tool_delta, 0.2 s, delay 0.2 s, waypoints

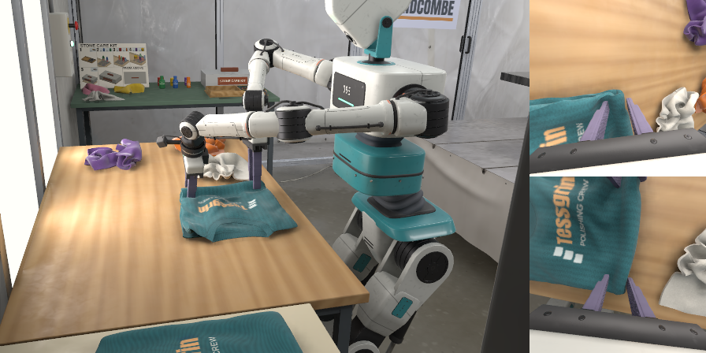R -17 569 1518, 3 100 -9, -27 10 96, 41. L -211 571 1451, -12 89 44, -24 -46 85, 42. Base. Camera 606, 1 34 94, 100 -3 0

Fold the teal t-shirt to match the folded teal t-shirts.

R511491442501500501508 L493483422500500500508 B500500500
